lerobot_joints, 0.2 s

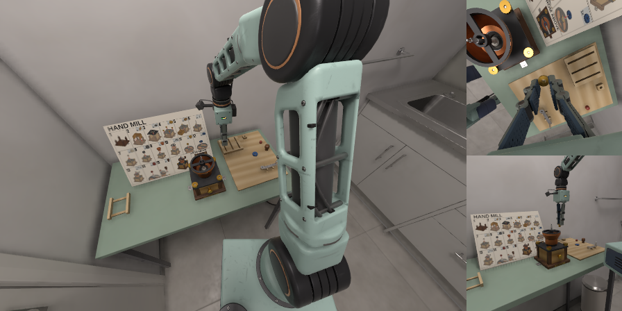R joints -15 24 7 99 -4 56 -75, 493 176 205, 1 0 -100, 99 16 2, 20. Torso joints 378. Base. Camera -3 135 690, 64 0 -77, 0 -100 0
{"j1.pos": -15.2, "j2.pos": 24.3, "j3.pos": 7.2, "j4.pos": 98.8, "j5.pos": -3.8, "j6.pos": 56.2, "j7.pos": -75.4, "grip.pos": 14, "t1.pos": 378.0, "forward.pos": 0.0, "left.pos": 0.0, "turn_left.pos": 0.0}

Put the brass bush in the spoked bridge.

{"j1.pos": -19.5, "j2.pos": 19.5, "j3.pos": 8.0, "j4.pos": 101.1, "j5.pos": -3.2, "j6.pos": 59.2, "j7.pos": -67.2, "grip.pos": 0, "t1.pos": 378.0, "forward.pos": -0.1, "left.pos": 0.1, "turn_left.pos": 0.0}
